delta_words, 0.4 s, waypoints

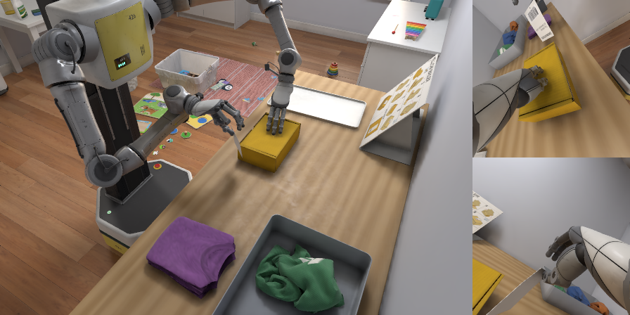R -3 667 856, 66 64 -39, 55 -77 -33, 33, tips 14 25 134, 26 74 135, 7 74 135, -11 44 71. L 165 802 1102, 3 99 10, 28 -11 95, 39, tips 30 -105 101, 29 -154 104, 5 -165 110, -19 -156 106. Base. Camera 1633, 0 68 73, 100 0 0

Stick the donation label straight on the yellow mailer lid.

R left 11 up 14 near 16 tipnear 3 cw 10 tipright 4 close 1t500501500i500500500r500500500 L left 1 up 20 near 5 tipaway 2 close 4t500500501i500500500m497508508r500499499 B500500500
